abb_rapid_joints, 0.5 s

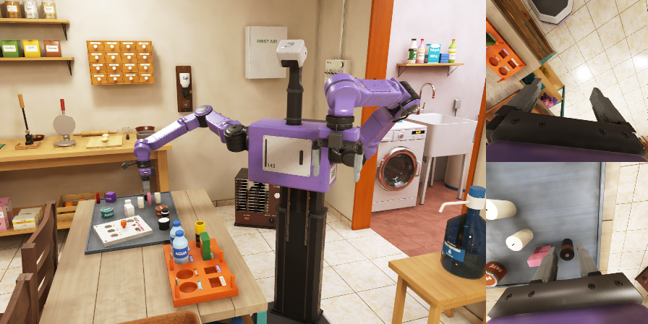R joints 68 128 84 96 80 78 -14, 158 -693 896, 0 0 -100, -68 -73 0, 38. L joints 152 33 38 79 -4 -115 62, 519 273 1231, 0 0 -100, 0 100 0, 94. Torso joints 767. Base. Camera 1445 456 1534, -86 -42 -29, -44 90 0
T_ROB_R: MoveAbsJ [68.2,128.2,83.9,96.2,80.1,77.6,-14.2], vmax, fine, tool0;
T_ROB_R: g_MoveTo 38.4;
T_ROB_L: MoveAbsJ [152.4,33.2,37.8,79.4,-3.7,-115.2,62.1], vmax, fine, tool0;
T_ROB_L: g_MoveTo 94.0;
Set_torso [766.7];
Set_base [0.0,0.0,0.0];

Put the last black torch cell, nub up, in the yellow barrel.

T_ROB_R: MoveAbsJ [68.3,128.1,83.7,96.1,80.1,77.4,-14.1], vmax, fine, tool0;
T_ROB_R: g_MoveTo 35.2;
Set_base [0.2,0.0,0.0];
